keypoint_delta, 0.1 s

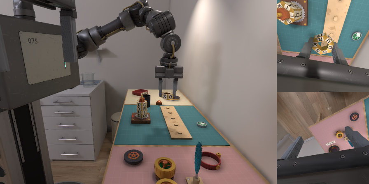R -135 14 229, 0 100 0, 25 0 97, 110. L 126 190 653, 0 100 0, 100 0 -8, 47. Base. Camera 1138, 0 27 96, 100 -1 0

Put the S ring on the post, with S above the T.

R500500500 L466488517482500479516500520 B500500500
